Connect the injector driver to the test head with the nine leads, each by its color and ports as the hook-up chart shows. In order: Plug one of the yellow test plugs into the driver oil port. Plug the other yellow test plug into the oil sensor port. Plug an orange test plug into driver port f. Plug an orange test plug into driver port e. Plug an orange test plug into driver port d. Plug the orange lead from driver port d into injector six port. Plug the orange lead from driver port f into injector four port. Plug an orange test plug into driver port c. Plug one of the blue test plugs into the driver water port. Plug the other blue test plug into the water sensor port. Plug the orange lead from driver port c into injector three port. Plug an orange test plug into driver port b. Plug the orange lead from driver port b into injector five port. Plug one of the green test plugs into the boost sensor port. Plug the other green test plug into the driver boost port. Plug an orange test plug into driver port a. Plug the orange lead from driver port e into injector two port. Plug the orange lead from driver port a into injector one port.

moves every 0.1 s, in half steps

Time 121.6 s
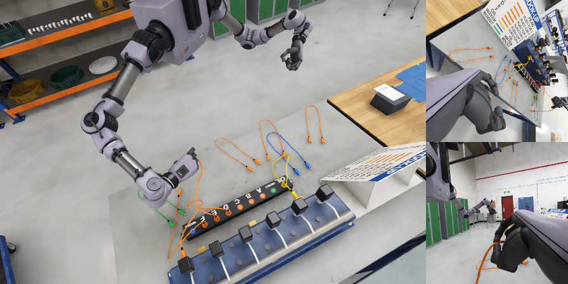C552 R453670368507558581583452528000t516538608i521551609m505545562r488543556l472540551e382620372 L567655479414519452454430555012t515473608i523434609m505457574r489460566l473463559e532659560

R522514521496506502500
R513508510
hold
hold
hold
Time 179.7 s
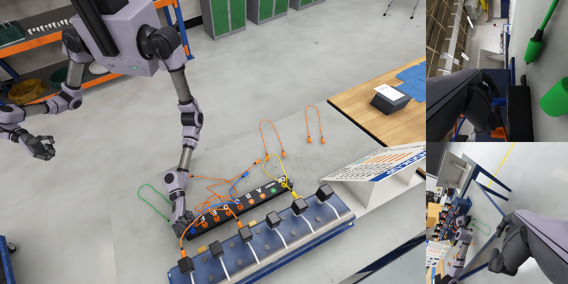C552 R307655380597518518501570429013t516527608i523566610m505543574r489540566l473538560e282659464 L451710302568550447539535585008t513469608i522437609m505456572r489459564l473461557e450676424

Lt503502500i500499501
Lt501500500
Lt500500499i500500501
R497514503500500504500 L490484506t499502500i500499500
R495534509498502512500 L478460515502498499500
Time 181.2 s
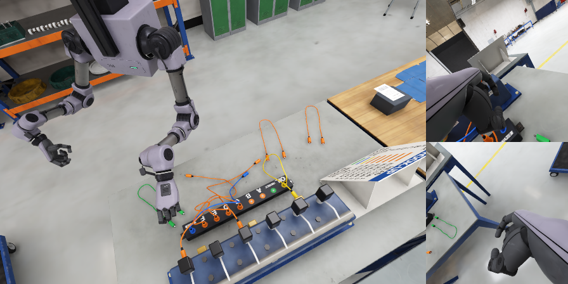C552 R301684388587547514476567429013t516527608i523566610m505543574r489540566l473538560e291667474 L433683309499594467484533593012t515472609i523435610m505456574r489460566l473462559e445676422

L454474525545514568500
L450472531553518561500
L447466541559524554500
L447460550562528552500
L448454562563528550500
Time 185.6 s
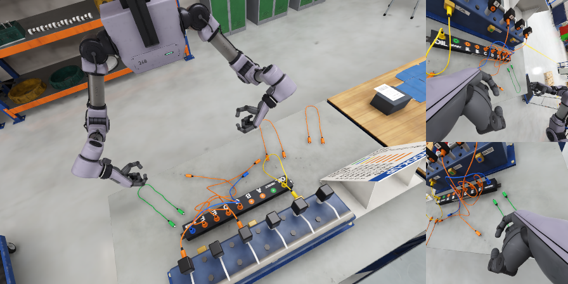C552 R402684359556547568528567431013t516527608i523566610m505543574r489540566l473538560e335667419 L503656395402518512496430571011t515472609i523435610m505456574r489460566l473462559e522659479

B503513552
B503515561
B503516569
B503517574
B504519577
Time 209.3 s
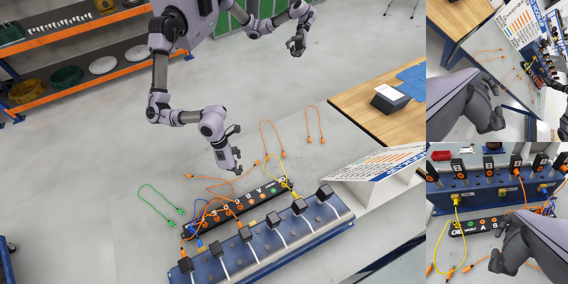C552 R503683361545583533495539408013t516527609i523566610m505543574r489540567l473537559e417654414 L579655508414518453455430555011t515472609i523435610m505456574r489460566l473462559e544659589

R544588549481452486500
R545594557476450484500
R543596558474454483500
R540588555474462485500
R533574549478470487500
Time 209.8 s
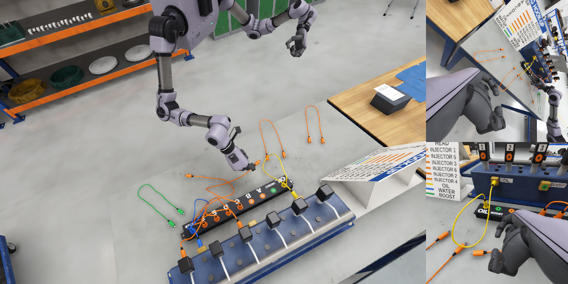C552 R515707375543584534537518409013t516527609i523566610m505543574r489540567l473537559e421668432 L579655508414518453455430555011t515472609i523435610m505456574r489460566l473462559e544659589

R524558538481478490500
R514540524487486494500
R508524514492494497500
R505510507497498497500
R502504504
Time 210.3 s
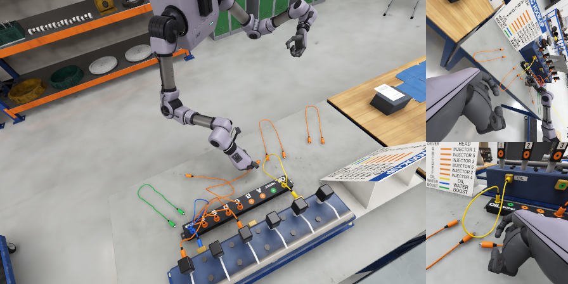C552 R518715380543585530546508412013t516527609i523566610m505543574r489540567l473537559e423672441 L579655508414518453455430555011t515472609i523435610m505456574r489460566l473462559e544659589

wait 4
R499500498
hold
hold
hold
R519518499
R536534498
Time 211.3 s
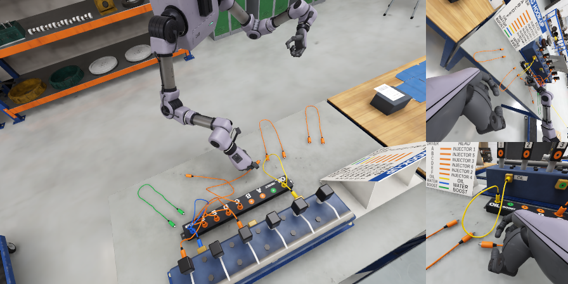C552 R518716380543585530546508412013t516527609i523566610m505543574r489540567l473537559e425673442 L578656508414518453455430555011t515472609i523435610m505456574r489460566l473462559e544659589

R535536501
R515528500
R502522499
R499516498
R500510500
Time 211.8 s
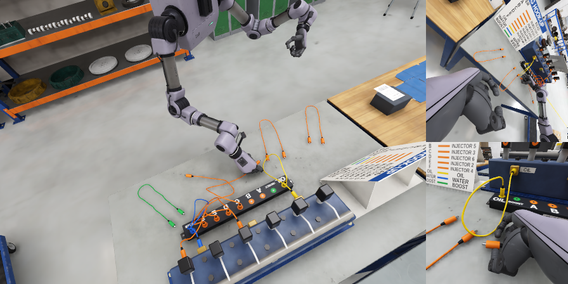C552 R523723380543585530546508412013t516527609i523566610m505543574r489540567l473537559e432674443 L579655508414518453455430555011t515472609i523435610m505456574r489460566l473462559e544659589

R501506502
hold
Rl500500501
R499504503
Rt500501500i500498500
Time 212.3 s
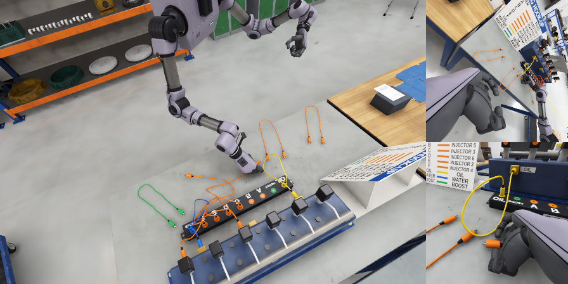C552 R523724380543585530546508411013t516527609i523566610m505543574r489540567l473537559e432674444 L579655508414518453455430555011t515472609i523435610m505456574r489460566l473462559e544659589

Rt500505500i500495500
hold
Ri500495500
Rt500502500i500495500
Rt500502500i500495500
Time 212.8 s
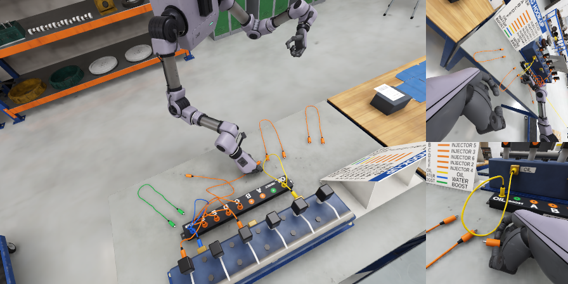C552 R523724380543585530546508411005t516532609i522559610m505543574r489540567l473537560e432674444 L579655508414518453455430555011t515472609i523435610m505456574r489460566l473462559e544659589

Rt500498500i500499500
Rt500507497i499491495m500500499r500500498l500501499
Rt502516492i499484489m500500497r500500497l500500498
Rt503522489i499480486r500500497l500500497
Rm500500497r500500497
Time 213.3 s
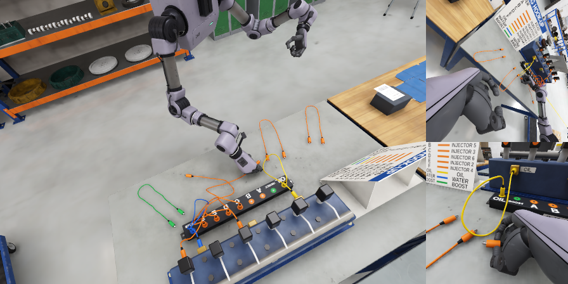C552 R523724380543585530546508412002t514533608i522555609m505543572r489540564l473537558e432674444 L579655508414518453455430555011t515472609i523435610m505456574r489460566l473462559e544659589

Rm500500497r500500497l500500497
Rm500500497r500500497
Rm500500497r500500497l500500498
R498504501i499482488m500500497r500501497l500500498
R498500501
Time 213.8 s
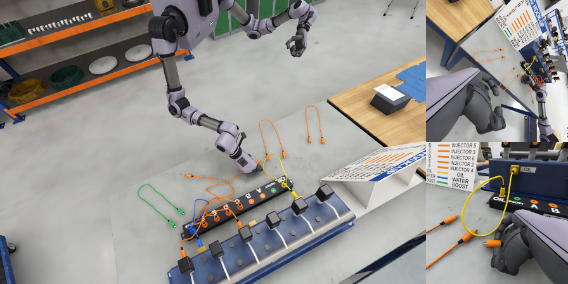C552 R523724380543585530546508412001t514533608i522555609m505543567r489540559l473537554e432674444 L579655508414518453455430555011t515472609i523435610m505456574r489460566l473462559e544659589

R496474502500498500500m500500497r500501497l500501498
R496442500500500500500t504518492i499484490m500500497l500501498
R484410483503506503500t504513494i499488493r500501498l500501498
R471394464510516504500t504512495i499489494m500501498
R451400442521532509500i499488493r500501499l500501499
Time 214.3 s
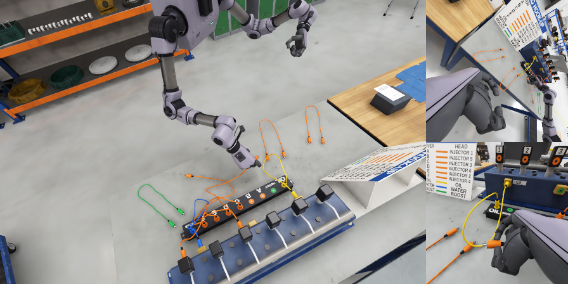C552 R520707377543585530541512410001t513534608i522555609m505544563r488542556l473538552e426671437 L579655508414518453455430555011t515472609i523435610m505456574r489460566l473462559e544659589

R436420427529548514500t504513494i499487493r500501499
R426432418535560516500t505514493i499486492m500501500l500501499
R421438416532568515500l500501500
R419444416529574514500t504513494i499487492
R415446418527580513500i499488493
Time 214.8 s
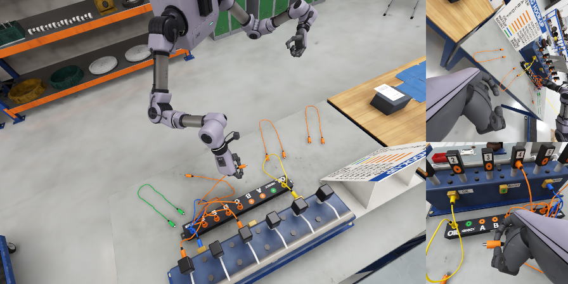C552 R501689356550582528486540409002t513534608i522555610m505545563r488543555l472540551e416656417 L579655508414518453455430555011t515472609i523435610m505456574r489460566l473462559e544659589

R416448422522580511500t504512495
R421452428516578508500i499489494
R433458441513568506500t504511495
R450468456508550503500
R473484476503528503500i499490494
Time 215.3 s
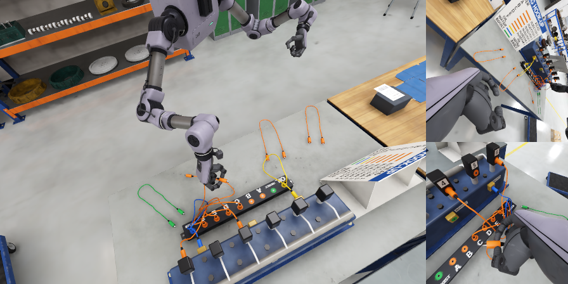C552 R483677338556582506435549442002t513533608i522555610m505545563r488543555l472540551e413643406 L579655508414518453455430555011t515472609i523435610m505456574r489460566l473462559e544659589

R491496493t503507497i499492496
Rt503505498i499495497
Rr500500501
Rt503505498m500500501
B503501500
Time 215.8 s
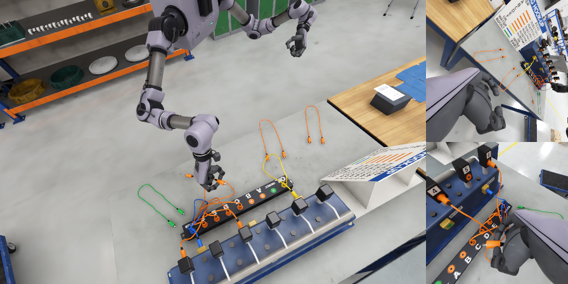C552 R482676337556583503432549445003t514533609i522556610m505545563r488543556l472540551e413643406 L579655508414518453455430555011t515472609i523435610m505456574r489460566l473462559e544659589

Rt502506498 B512506500
Ri500493497 B524514500
Rm500500499 B536521501
Ri500493496 B545526501
B550529501
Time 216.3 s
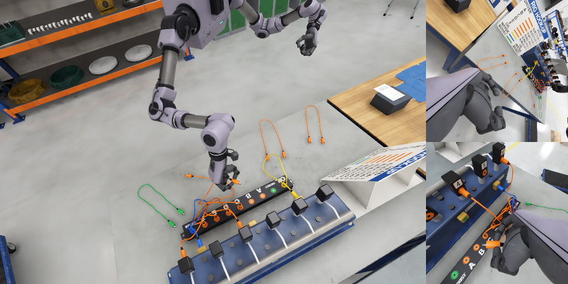C552 R495676337556583504432549445003t514532609i522556611m505545563r488543556l472540551e430643405 L592656508414518453455430555011t515472609i523435610m505456574r489460566l473462559e561659588

B552530501
B552530501
B548528500
B539523500
B529517500
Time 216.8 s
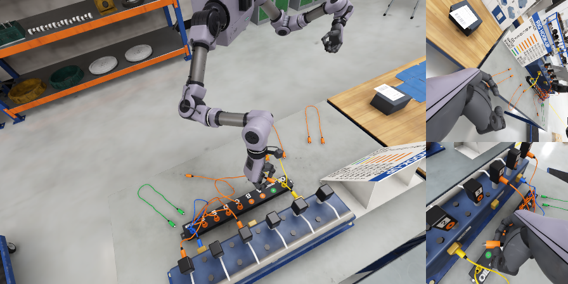C552 R529676336556583504432549445003t514532609i522555610m505545563r488543556l472540551e460643404 L626655507414518453455430555011t515472609i523435610m505456574r489460566l473462559e591659588

B516510501
hold
hold
hold
hold
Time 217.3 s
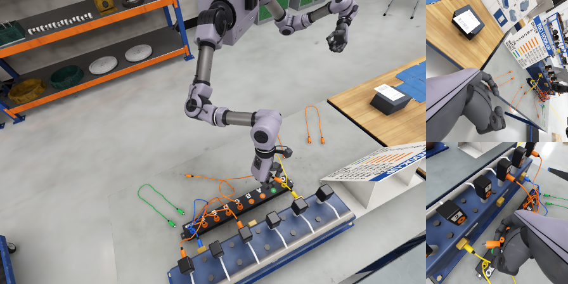C552 R533676336556583504432548445003t514532609i522555610m505545563r488543556l472540551e465643404 L629656508414518453455430555011t515472609i523435610m505456574r489460566l473462559e595659588

hold
hold
hold
hold
hold
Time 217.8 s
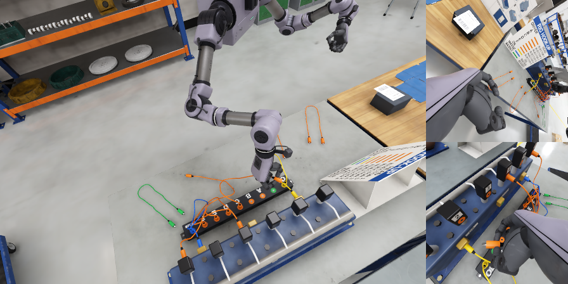C552 R534676336556583504432548445003t514532609i522555610m505545563r488543556l472540551e465643404 L630655508414518452455430555011t515472609i523435610m505456574r489460566l473462559e595659588

hold
R478492487503518501500
R455482475504540500500
R432474461504562500500
R424476451504572498500t501508497
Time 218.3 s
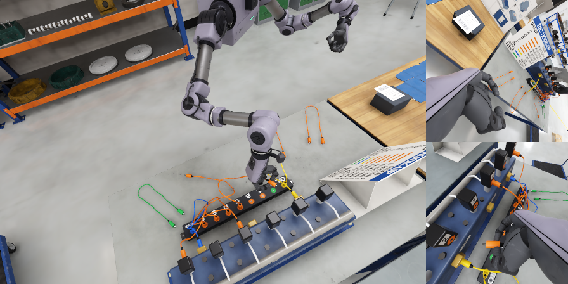C552 R525673330555583491420549466003t514532609i522555610m505545563r488543556l472540551e462638402 L630655508414518452455430555011t515472609i523435610m505456574r489460566l473462559e595659588

R437496441503566497500t501509496i499492495
R461520440500550496500t501510496i499491495
R488534455501526497500t502510496i499490494
R505534470t503511495i499489493
R511524485t504512495
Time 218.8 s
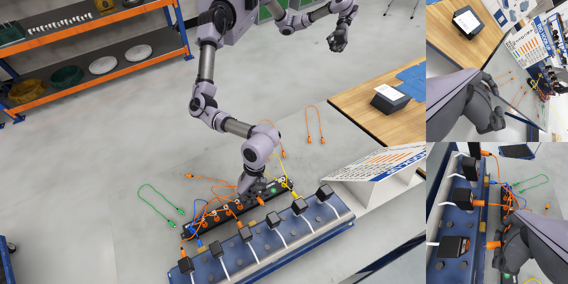C552 R516677317551582473415552498002t512533608i522555610m505545563r488543556l472540551e472639400 L630655508414518452455430555011t515472609i523435610m505456574r489460566l473462559e595659588

R509514494t504511495
R504506498t503509496i499491495
Rt503506498i499494497r500500499
R502500499t503505498i500495497
Rr500500501
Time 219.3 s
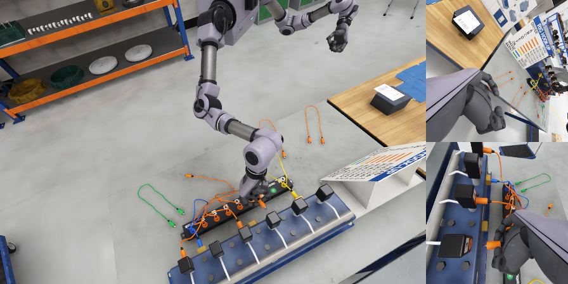C552 R517679316551582472415552497003t512533609i522555610m505545563r488543555l472540551e474641400 L630655508414518453455430555011t515472609i523435610m505456574r489460566l473462559e595659588

Rr500500501
Rm500500501
hold
hold
Rt502506498m500500499
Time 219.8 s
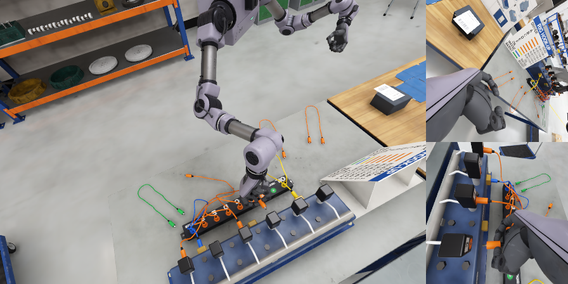C552 R518679316551582472415552497003t513533608i522555610m505545564r488543556l472540551e475641400 L630655508414518452455430555011t515472609i523435610m505456574r489460566l473462559e595659588

R501500502
Rr500500499
hold
hold
hold
R501500491500502500500
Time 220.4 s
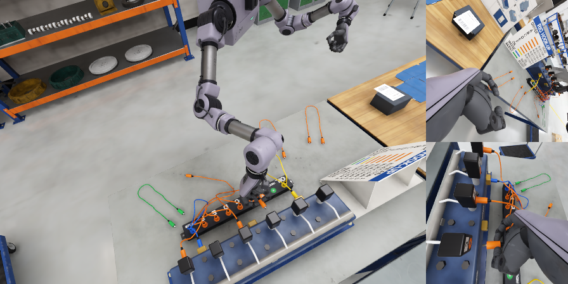C552 R518679316550582472415552498003t512533609i522555610m505545563r488543555l472540551e474641401 L630655508414518453455430555011t515472609i523435610m505456574r489460566l473462559e595659588

R504498483500506500500
R509498479500508500500
R509496479501508502500
R508498484501506502500
R507498486500506500500t503507497i500493496
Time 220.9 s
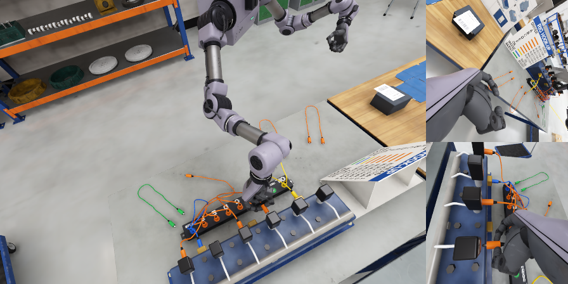C552 R519678311549582470414552503003t512533609i522555610m505545563r488543555l472540551e484640399 L630655508414518452455430555011t515472609i523435610m505456574r489460566l473462559e595659588

R506500487501508502500t503510496i499490494r500500501
R506498489503510503500t503511496
R507496486506514504500t504512495i499489493
R508494484506514504500t505514494i499487492
R510494483506514504500t506515493i499485491r500500499
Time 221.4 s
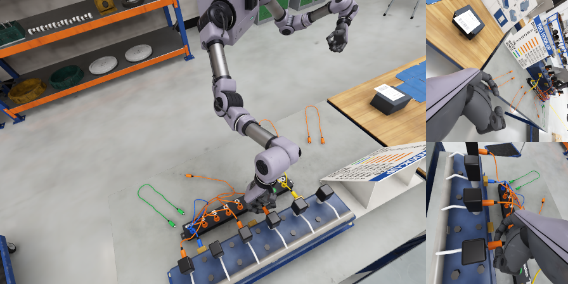C552 R520678309544585469414549513001t510534608i522555609m505545563r488543556l472540551e495636397 L630655508414518453455430555011t515472609i523435610m505456574r489460566l473462559e595659588

R512496482505514502500t507517492i498484489
R514494481503510501500t509518491i499482487
R513492484t510519490i498480485
R510494487
hold
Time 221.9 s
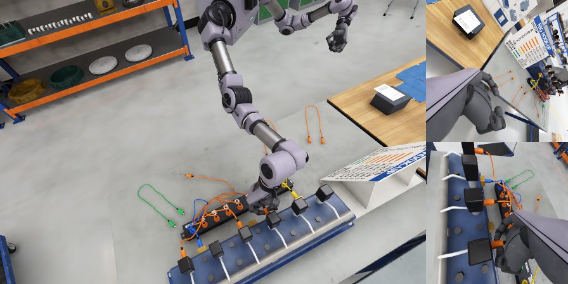C552 R521679307540586469414547521000t508537607i522556609m505545563r488543555l472540551e504630396 L629656508414518453455430555011t515472609i523435610m505456574r489460566l473462559e595659588

hold
hold
R500496496491486495500t509514494i499484490
R494500502486474493500t503505498i500494497
R494500507490478496500t500499500i500499500
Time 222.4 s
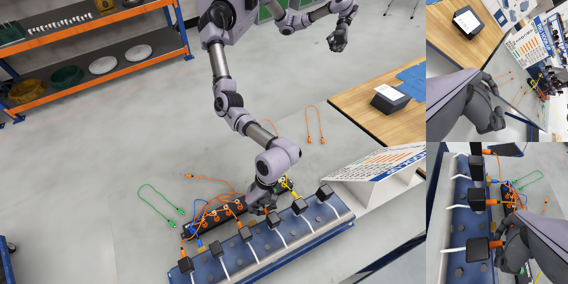C552 R521678307546583469414550509000t509535608i522556610m505545563r488543555l472540551e496636397 L630655508414518452455430555011t515472609i523435610m505456574r489460566l473462559e595659588

Ri500501500
Rt499500499
Ri500501499
Rt499498499i500503499
Rt502493500i501508499m500499503r500499503l500499502
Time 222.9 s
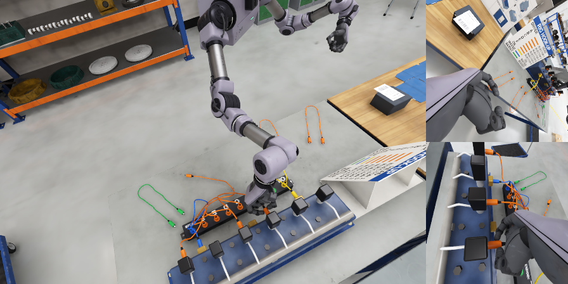C552 R521678308547583469414551507004t508533607i522559609m505545563r488543555l472540551e493638398 L630655508414518452455430555011t515472609i523435610m505456574r489460566l473462559e595659588

Rt504490502i501509500m500499506r500499505l500498505
Rt506494501i500506500r500499506l501498506
R496494500t505499501m500500506r500499505l500499505
R484474498i500499500m500500506r500499505l500500504
R476454503497498503500t502501500r500499504l500500502
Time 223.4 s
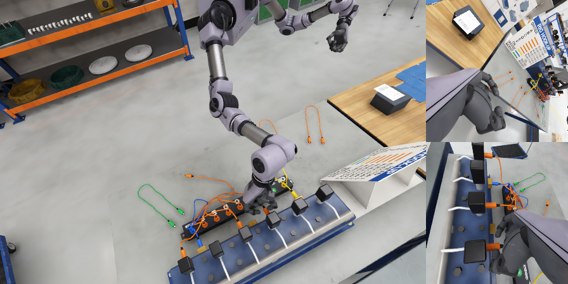C552 R519675308546583469414551507013t514527608i523566609m505544572r489541564l473538559e491637397 L630655508414518452455430555011t515472609i523435610m505456574r489460566l473462559e595659588

R474440521492494512500m500500503r500499503
R488448546487492520500
R527482567476488531500
R561514581469488534500
R573534589469490524500
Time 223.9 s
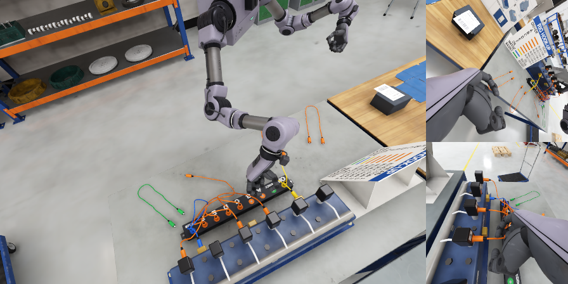C552 R523669323530584455405529490013t515527608i523565609m505544574r489540566l473538559e484647404 L630655508414518453455430555011t515472609i523435610m505456574r489460566l473462559e595659588

R566536583471494514500
R549532567480496508500
R534526547488498503500
R519514525494498500500
hold
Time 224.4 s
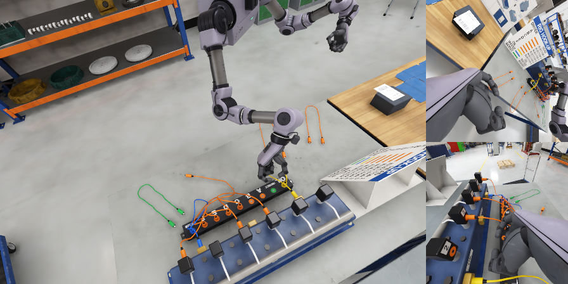C552 R533675335528579445404523484013t515527608i523565609m505544574r489540566l473538559e491662419 L630655508414518453455430555011t515472609i523435610m505456574r489460566l473462559e595659588

hold
hold
R500502500 B500501498
B503508491
B508520478
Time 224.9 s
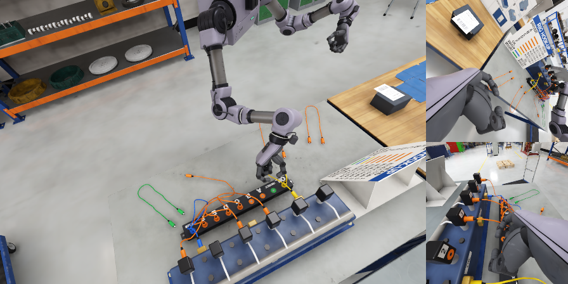C552 R530674336527579444404523485013t515527608i523565609m505544574r489540566l473538559e490662420 L631656507413518454456430556011t515472609i523435610m505456574r489460566l473462559e597659588

B514532463
B520543450
B523550442
B526555436
B527557433
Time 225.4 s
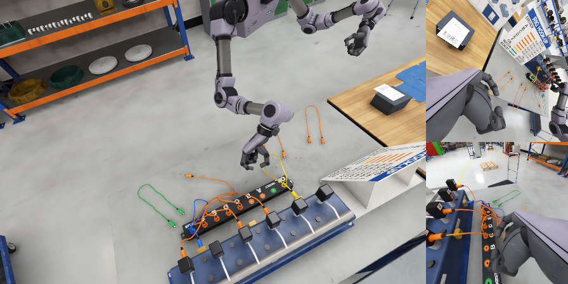C552 R516675349516579440403523505013t515527608i523565609m505544574r489540566l473538559e493662438 L649656496406518472468430564011t515472609i523435610m505456574r489460566l473462559e628659583

B527557433
B525554437
B521546446
B518538455
B512527468
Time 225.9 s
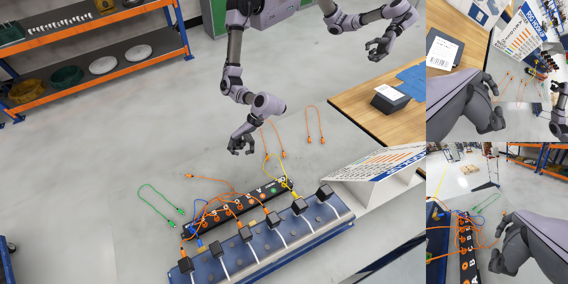C552 R505675365503579438406523524013t515527608i523565609m505544574r489540566l473538559e500662458 L664655482402518492482430569011t515472609i523435610m505456574r489460566l473462559e663659570

B507515483
hold
hold
hold
hold
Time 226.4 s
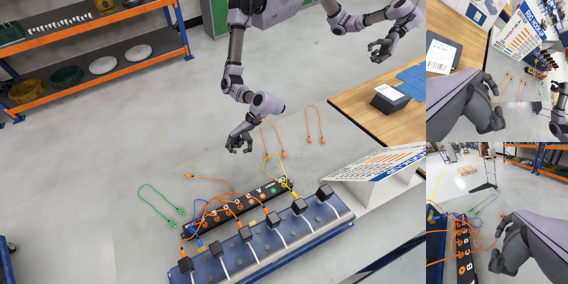C552 R503675366502579438406523526013t515527608i523565609m505544574r489540566l473538559e501662460 L665655481402518494483430569011t515472609i523435610m505456574r489460566l473462559e668659568

hold
hold
hold
R518518512503502501500
R537538528503504501500
R559556545503506501500
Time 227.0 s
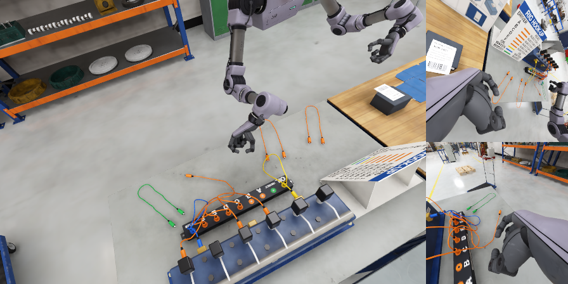C552 R507678369501579439407522528013t515527608i523565609m505544574r489540566l473538559e505664462 L665655481402518494483430569011t515472609i523435610m505456574r489460566l473462559e668659568

R570568556503508503500
R576574560506508504500
R579574563507506506500
R578572559507502506500
R575576558507500506500
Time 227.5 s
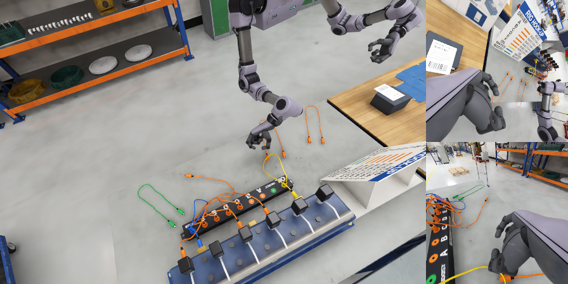C552 R527698385494582443407517534013t515527608i523565609m505544574r489540566l473538559e525673477 L665655481402518494483430569011t515472609i523435610m505456574r489460566l473462559e668659568

R566570547507498508500
R558566537507496508500
R541550520507496506500
R525538509504496505500
R513524501503496503500
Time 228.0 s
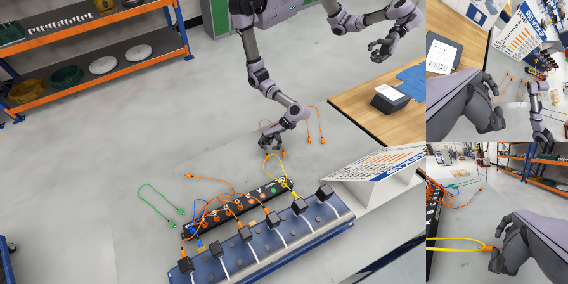C552 R540713393490585448406509532013t515527608i523565609m505544574r489540566l473538559e537674484 L665655481402518494483430569011t515472609i523435610m505456574r489460566l473462559e668659568

R508512499
hold
R500502500
hold
hold
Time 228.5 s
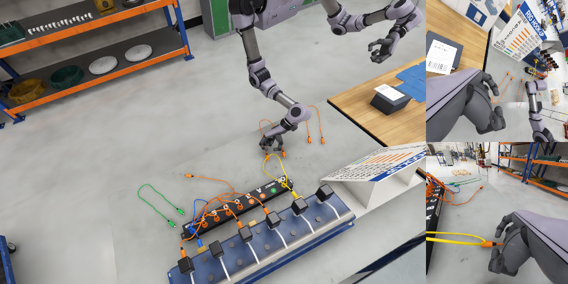C552 R541715393490585449405508531013t515527608i523565609m505544574r489540566l473538559e538673484 L665655481402518494483430569011t515472609i523435610m505456574r489460566l473462559e668659568

R484518487500492500500
R472534474500486500500
R473536476
R487528488
R498522496
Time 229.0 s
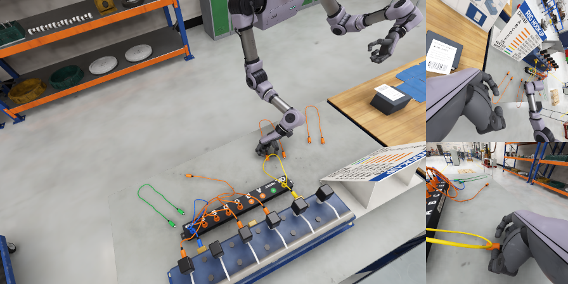C552 R536722389493585448404508525013t515527608i523565609m505544574r489540566l473538559e534674482 L665655481402518494483430569011t515472609i523435610m505456574r489460566l473462559e668659568

R503516501
R501510502
R500506500l500500501
hold
hold
hold
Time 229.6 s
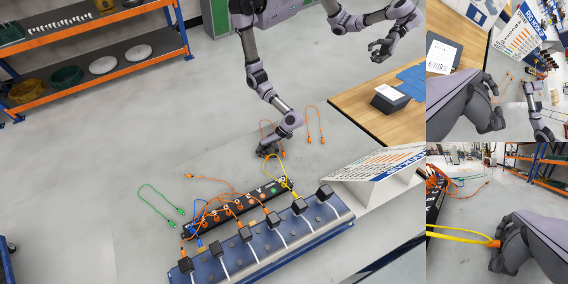C552 R537724389494586449404508525012t515527608i523565609m505544574r489540566l473538559e535673482 L665655481402518494483430569011t515472609i523435610m505456574r489460566l473462559e668659568

Rt500503500i500497500
Rt500505500i500495500
hold
Ri500495500
Rt500502500i500495500
Ri500495500
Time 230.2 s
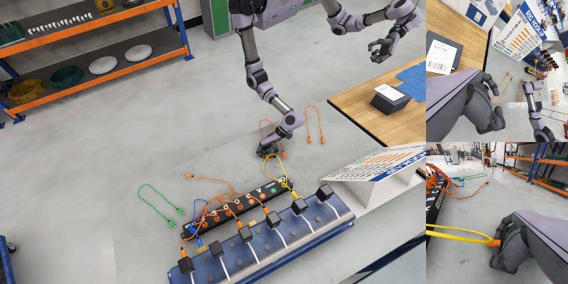C552 R537724389494586449404508525005t516532608i522559610m505544574r489540566l473538560e535673482 L665655481402518494483430569011t515472609i523435610m505456574r489460566l473462559e668659568

Rt500502499i500496498
Rt501511495i499489493m500500498r500500498l500500498
Rt503519491i499482488m500500497r500500497
Rt503521489i498481487m500500497l500500497
Rm500500497r500500497
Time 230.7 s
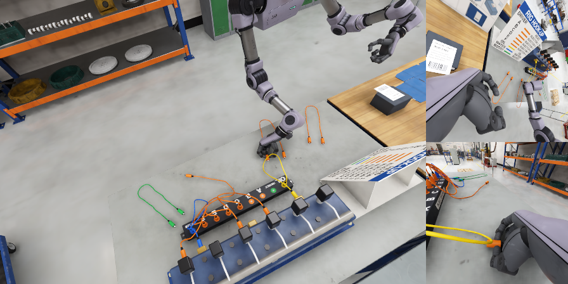C552 R537724389494586449404508525002t515533608i522556608m505544571r489540563l473538558e534673482 L665655481402518494483430569011t515472609i523435610m505456574r489460566l473462559e668659568

Rm500500497r500500497l500500498
Rm500500497l500500498
Rm500500497r500500497l500500498
hold
Ri499482488m500500497r500501497l500500498
R500502504
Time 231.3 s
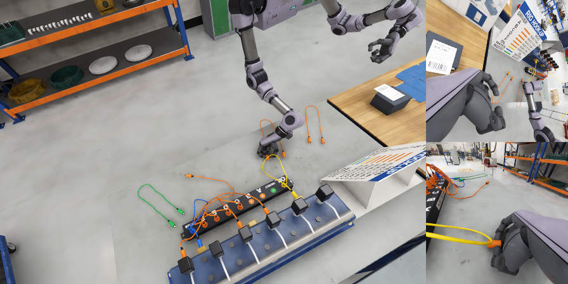C552 R537724389494585448404508525001t514534607i522556609m505544566r489540558l473538555e534673482 L665655481402518494483430569011t515472609i523435610m505456574r489460566l473462559e668659568

R500492522t504519491i498482489m500500497r500501498l500501498
R501476539
R501442539t505516493i499486492m500501498r500501499l500501498
R499410529498500501500t504511495i499489494m500501498r500501499l500501498
R491398532493506505500i499490494r500501499
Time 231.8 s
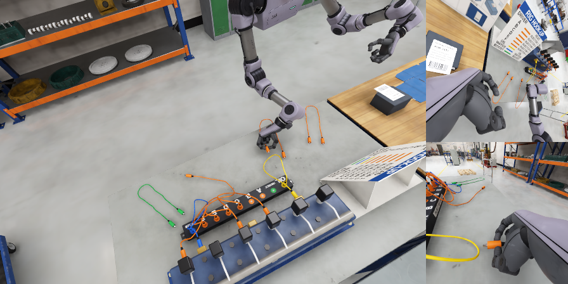C552 R537712396494585448403508525002t512534608i522555609m505545563r488542556l472539552e533676489 L665655481402518494483430569011t515472609i523435610m505456574r489460566l473462559e668659568

R484404545487512510500t505512495i499489494r500501499l500501499
R481430553485516510500
R481454549485514510500t505513494i499488493m500500501
R488474529490510508500i499489493
R495492509t504512495i499489494
